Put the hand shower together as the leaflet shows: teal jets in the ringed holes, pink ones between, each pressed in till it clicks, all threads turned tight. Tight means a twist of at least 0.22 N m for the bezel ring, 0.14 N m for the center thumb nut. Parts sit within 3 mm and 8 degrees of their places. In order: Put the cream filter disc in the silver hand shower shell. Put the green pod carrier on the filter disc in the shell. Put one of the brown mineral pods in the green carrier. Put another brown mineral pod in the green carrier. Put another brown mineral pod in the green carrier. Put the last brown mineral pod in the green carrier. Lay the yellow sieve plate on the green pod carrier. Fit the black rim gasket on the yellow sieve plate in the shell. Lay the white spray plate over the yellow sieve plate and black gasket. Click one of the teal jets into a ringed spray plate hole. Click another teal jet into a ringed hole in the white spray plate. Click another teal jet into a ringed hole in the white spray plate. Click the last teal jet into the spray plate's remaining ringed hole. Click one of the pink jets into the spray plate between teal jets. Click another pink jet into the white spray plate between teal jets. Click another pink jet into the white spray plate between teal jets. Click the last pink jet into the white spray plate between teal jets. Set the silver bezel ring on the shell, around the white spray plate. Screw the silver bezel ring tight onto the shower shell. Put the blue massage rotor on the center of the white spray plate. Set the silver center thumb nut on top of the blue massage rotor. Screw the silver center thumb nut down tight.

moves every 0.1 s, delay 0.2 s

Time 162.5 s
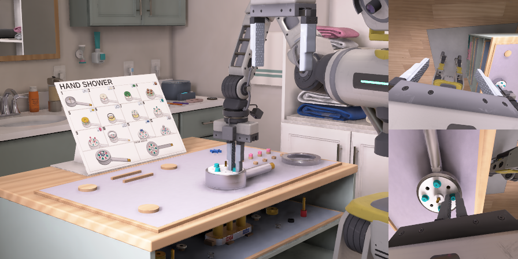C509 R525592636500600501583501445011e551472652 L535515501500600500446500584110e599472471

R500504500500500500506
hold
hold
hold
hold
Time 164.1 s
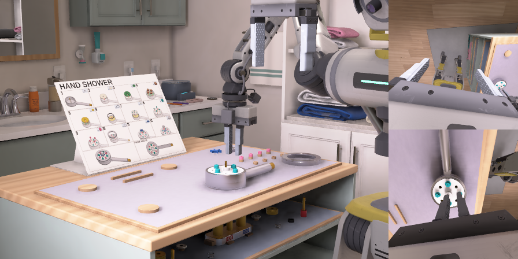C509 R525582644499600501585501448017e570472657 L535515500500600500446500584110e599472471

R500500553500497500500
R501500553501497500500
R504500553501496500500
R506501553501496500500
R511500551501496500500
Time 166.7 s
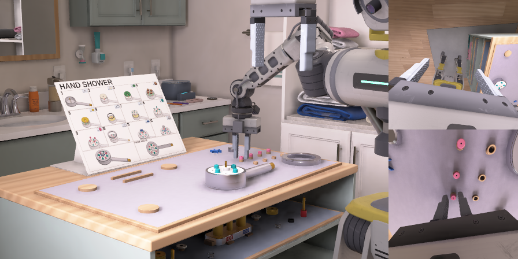C509 R535601711500600500593501464023e582504675 L535515501500600500446500584110e599472471

hold
hold
hold
R500494500
R499486498500499500500e507496498
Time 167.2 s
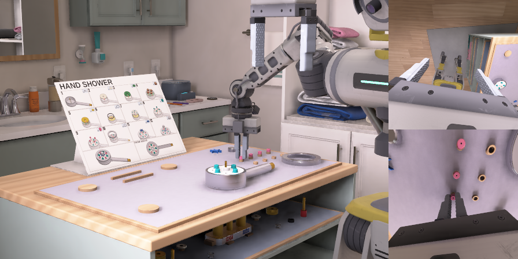C509 R535601711500600500593500464011e582504675 L535515501500600500446500584110e599472471

R496476489500496500500e510487494
R492471478499494500500
R488474466499494500500
R485482457500495500500
R483489453500495500500
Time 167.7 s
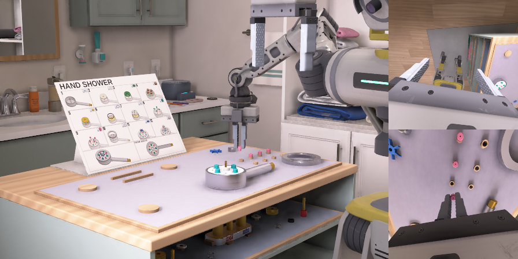C509 R533591704500600500595500470011e585499673 L535515501500600500446500584110e599472471

R483493451499496500500
R482497451499496500500
R482499451499496500500
R482500451499496500500
R482500451500496500500e482496500
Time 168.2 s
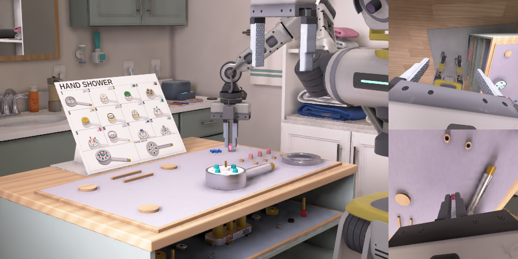C509 R524586678500600500598500478011e582489668 L535515501500600500446500584110e599472471

R482500451500496500500e479498501
R483500452500496500500
R484500453499496500500
R485501458499496500500
R489505472
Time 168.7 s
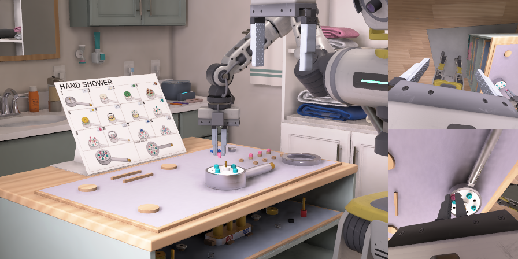C509 R515586652500600501599500486011e570486668 L535515501500600500446500584110e599472471

R495508485500498501500
R498505494
hold
R500500500
hold
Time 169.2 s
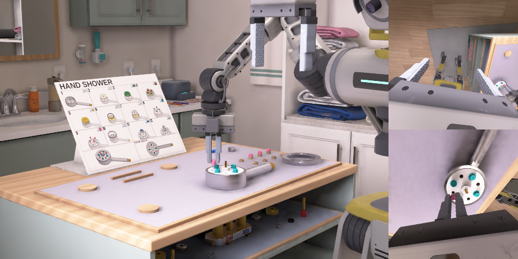C509 R511588641500600500599500490011e561488668 L535515501500600500446500584110e599472471

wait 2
R500504500
R500508500499500499500
R500509501
R500509501
R500509500
R500509500
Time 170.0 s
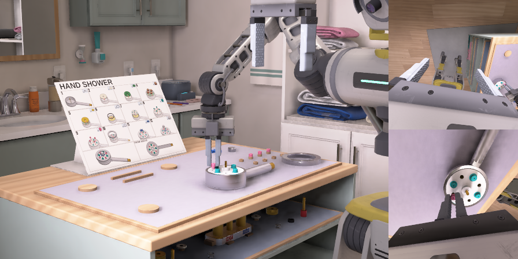C509 R511591641501600499599499490011e559490669 L535515501500600500446500584110e599472471

R500509500
R500512500
hold
R500510500500500500500
R500507500
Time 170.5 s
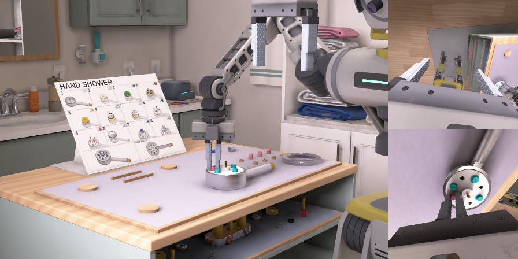C509 R511593641500600500599500490011e557491669 L535515500500600500446500584110e599472471

R500504500
R500500500
R500497500
hold
R500498500
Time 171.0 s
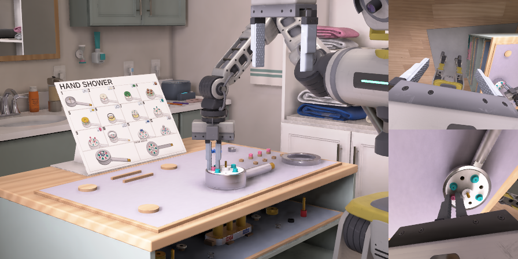C509 R511593641500600500599500489011e558490669 L535515500500600500445500584110e599472471

hold
hold
R500501500
R500502500500500500510
R500502500500500500506
hold
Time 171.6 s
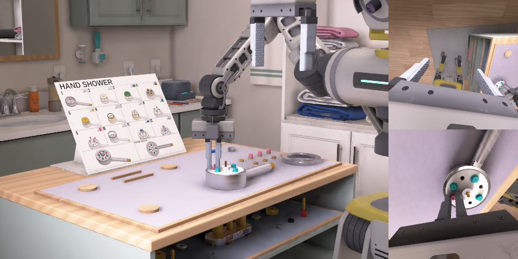C509 R511592641500600500599500490011e558490668 L535515501500600500446500584110e599472471

hold
hold
hold
R500494500
R501487502500501500500
R505482513500505500500
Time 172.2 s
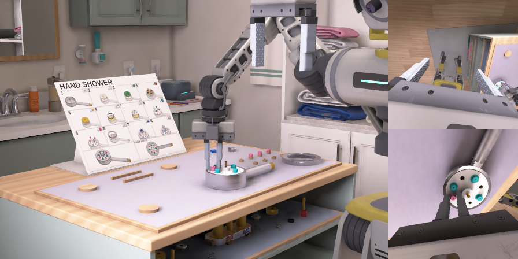C509 R511593641500600500599500490017e558490669 L535515501500600500446500584110e599472471

R511482526500508500503
R516488538500510500500
R520496546500510499500e532497499
R521500549500509499500
R521500549500509500500
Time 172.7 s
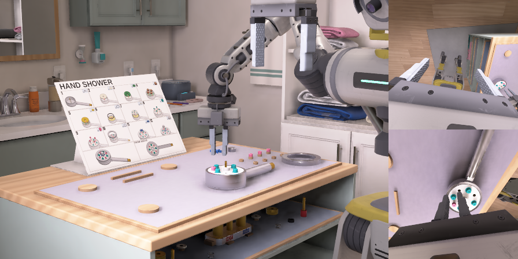C509 R516585654500600500597500477020e569485667 L535515501500600500446500584110e599472471

R521500549500510500500
R521500549500510500500
R521500550501509500500
R521500550501508500500
R521501549500507499500
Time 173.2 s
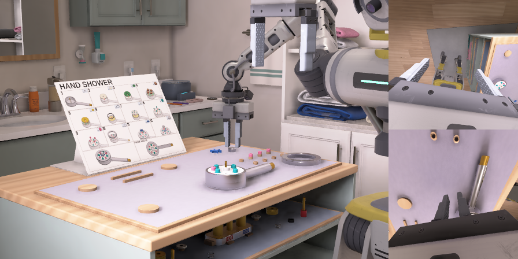C509 R527585681500600499592500461020e583487667 L535515501500600500446500584110e599472471

R521503549500507500503
R521505549501508500500
R521508547501510500504
R518515543501512500500
R515520536501513499500
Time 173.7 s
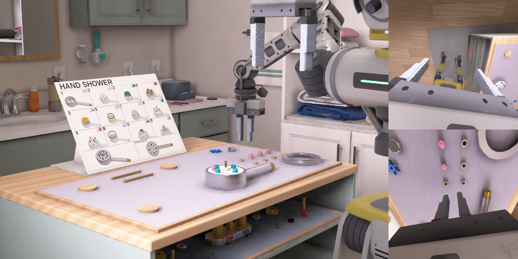C509 R539587707500600499585500447020e588494670 L535515501500600500446500584110e599472471

R508520522500510499500
R503517508500505500500e498514505
R500510501501502500500e501507502
hold
hold
